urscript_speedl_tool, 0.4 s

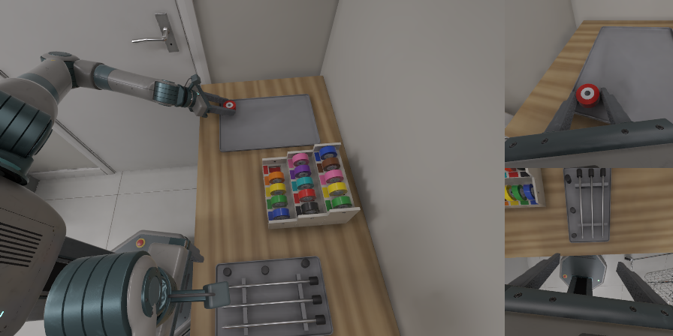R -133 495 3, 0 100 0, -11 0 -99, 128. L -121 735 680, 69 64 35, 45 0 -89, 55. Base. Camera 1556, -3 88 48, 100 3 0

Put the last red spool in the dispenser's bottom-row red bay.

speedl(in_tool([0.000, 0.000, 0.000, 0.00, 0.00, 0.00]), a=5) # right
rq_move(0) # right
speedl(in_tool([-0.001, 0.001, 0.000, -0.01, -0.01, -0.02]), a=5) # left
rq_move(168) # left
set_base([0.000, 0.000, 0.000])
